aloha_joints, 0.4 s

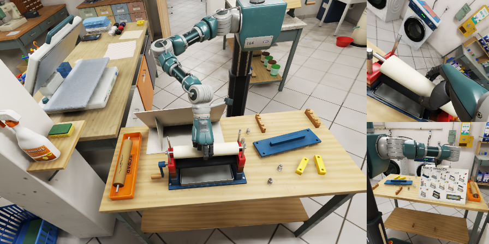R joints 77 59 -85 92 58 -54 37, 633 -285 1020, 0 -6 -100, 100 7 0, 44, tips 16 16 125, 24 75 125, 7 75 125, -10 43 56, -22 42 51. Torso joints 798. Base. Camera 1078 -307 1630, -70 -8 -71, -2 99 -10
[1.341, 1.032, -1.489, 1.603, 1.019, -0.943, 0.648, 0.46, 0.016, 0.016, 0.125, 0.024, 0.075, 0.125, 0.007, 0.075, 0.125, -0.010, 0.043, 0.056, -0.022, 0.042, 0.051, 0.798, 0.000, 0.000, 0.000]

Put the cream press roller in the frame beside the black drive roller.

[1.301, 1.035, -1.484, 1.576, 1.038, -0.882, 0.637, 0.30, 0.018, 0.044, 0.118, 0.022, 0.060, 0.122, 0.006, 0.062, 0.121, -0.010, 0.043, 0.056, -0.021, 0.041, 0.051, 0.798, 0.000, 0.000, 0.000]
